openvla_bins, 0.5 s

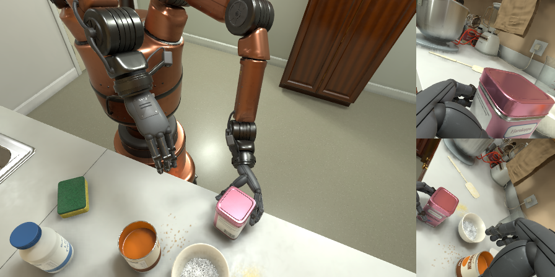R -95 16 480, -7 65 76, 53 66 -52, 81, tips 13 -10 103, 18 89 104, 3 90 105, -11 90 102. L 68 174 601, -59 77 -24, -80 -49 36, 81, tips 13 10 103, 18 -89 104, 3 -90 105, -11 -90 102. Camera 620, 6 -65 -76

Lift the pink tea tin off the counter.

128 128 128 128 128 128 255 128 128 128 128 128 128 128 128 128 128 128 128 128 129 128 128 128 128 247 128 125 129 128 132 129 128 132 128 128 132 128
